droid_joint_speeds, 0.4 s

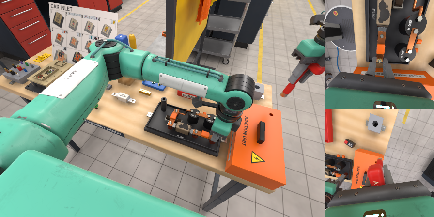R joints 113 42 -108 89 -74 88 -157, 642 -257 215, 0 0 -100, 37 -93 0, 21. L joints 84 11 -91 107 84 -90 -4, 453 -60 60, 0 1 -100, 99 -17 0, 19. Torso joints 659. Base. Camera 129 23 545, 60 21 -77, 32 -95 0

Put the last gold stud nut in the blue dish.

[0.00, 0.00, 0.00, 0.00, 0.00, 0.00, 0.00, 1.00, 0.00, 0.00, 0.00, -0.01, 0.00, 0.00, -0.01, 1.00, 0.000, 0.000, 0.000, 0.000]
